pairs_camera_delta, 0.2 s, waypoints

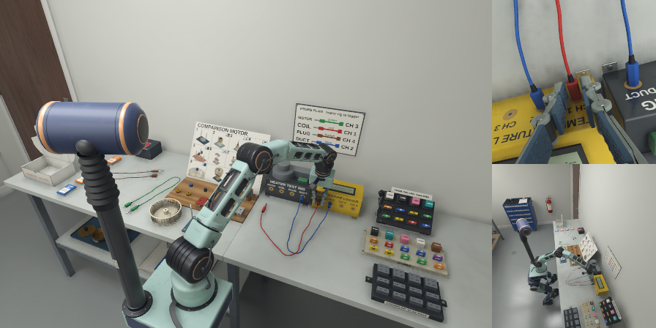R 330 164 1343, 8 73 68, -92 -21 33, 21. Base. Camera 909, 0 -85 -53

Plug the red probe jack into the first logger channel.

position x=+0 y=+1 z=+0 rotation rx=+0.0 ry=+0.1 rz=-0.1 grip=+8 | base forward=+0 left=+0 turn_left=+0.0
